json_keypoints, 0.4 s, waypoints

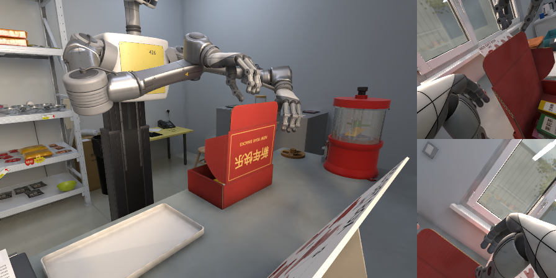R 708 -29 1125, 45 1 -89, 89 -1 45, 32, tips 15 27 134, 25 75 135, 6 75 135, -11 75 131. L 717 159 1000, 3 -29 -96, -79 58 -20, 69, tips 12 -9 134, 25 -94 135, 6 -94 135, -12 -94 131. Base. Camera 1089 -572 1165, -68 69 -25, 71 70 0
{"right": {"points": [653.7, -30.1, 1232.4, 685.1, -28.9, 1113.7, 731.1, -29.4, 1137.1], "thumb": [14.7, 26.8, 134.0], "index": [24.7, 74.5, 135.1], "middle": [6.4, 74.6, 134.9], "ring": [-11.4, 75.3, 131.2]}, "left": {"points": [713.0, 193.9, 1115.3, 682.2, 185.3, 991.4, 752.2, 133.6, 1009.5], "thumb": [11.7, -8.6, 133.9], "index": [24.8, -93.7, 135.4], "middle": [6.3, -93.7, 135.3], "ring": [-11.6, -94.3, 131.4]}, "base": [0.0, 0.0, 0.000]}

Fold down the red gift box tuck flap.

{"right": {"points": [662.7, -20.7, 1192.1, 693.9, -23.0, 1073.4, 739.9, -26.1, 1096.8], "thumb": [14.9, 26.5, 133.9], "middle": [6.4, 74.1, 135.0]}, "left": {"points": [711.8, 194.0, 1115.2, 681.4, 185.5, 991.2, 751.1, 133.7, 1009.4], "thumb": [12.0, -8.3, 133.9], "index": [24.7, -93.2, 135.4], "middle": [6.3, -93.5, 135.3], "ring": [-11.6, -94.0, 131.4]}, "base": [0.0, 0.1, 0.000]}
